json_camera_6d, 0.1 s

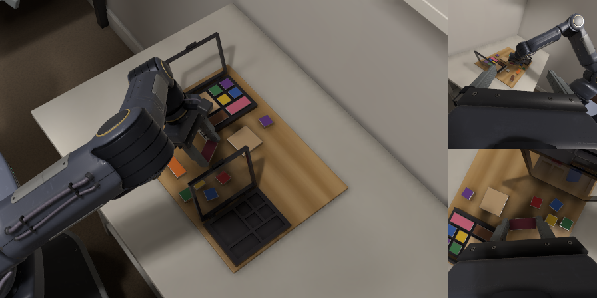R -34 1 1238, 47 60 65, -36 80 -48, 58. L -364 -310 1096, 82 58 -2, -43 59 -68, 110. Base. Camera 1110, 3 -51 -86
{"right": {"position": [-0.034, 0.001, 1.238], "rotation": [0.806, 0.000, -0.591, -0.355, 0.800, -0.484], "gripper": 0.058}, "left": {"position": [-0.364, -0.310, 1.096], "rotation": [0.382, -0.568, -0.729, -0.435, 0.586, -0.684], "gripper": 0.110}, "base": [0.000, 0.000, 0.000]}

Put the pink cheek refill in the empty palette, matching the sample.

{"right": {"position": [-0.036, -0.018, 1.200], "rotation": [0.797, 0.014, -0.604, -0.380, 0.790, -0.482], "gripper": 0.054}, "left": {"position": [-0.364, -0.310, 1.096], "rotation": [0.382, -0.567, -0.730, -0.435, 0.587, -0.683], "gripper": 0.110}, "base": [0.000, 0.000, 0.000]}
